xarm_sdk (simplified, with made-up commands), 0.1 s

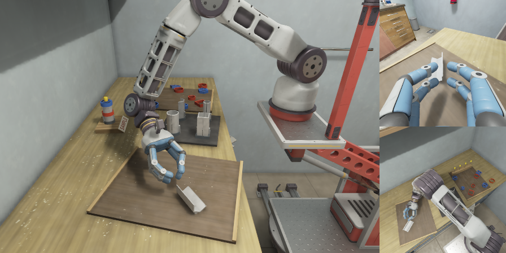R 711 349 73, -46 74 -50, 85 53 0, 17, tips 18 -16 146, 18 16 146, -18 16 146, -18 -17 146. Base. Camera 672 915 531, -1 -88 -48, -100 0 1
arm.set_servo_cartesian([711.4, 349.3, 73.2, 179.8, -60.3, 122.1])
arm.set_gripper_position(114)
arm.move_thumb(18.4, -16.4, 146.3)
arm.move_index(18.4, 16.5, 146.2)
arm.move_middle(-18.4, 16.1, 146.2)
arm.move_ring(-18.4, -16.5, 146.4)
base.move(0.0, 0.0, 0.0)

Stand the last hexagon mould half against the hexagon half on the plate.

arm.set_servo_cartesian([708.3, 353.1, 72.8, 179.8, -60.3, 122.1])
arm.set_gripper_position(117)
arm.move_thumb(18.4, -17.0, 146.2)
arm.move_index(18.4, 17.0, 146.1)
arm.move_middle(-18.4, 16.1, 146.3)
arm.move_ring(-18.4, -16.0, 146.2)
base.move(0.0, -0.2, 0.0)
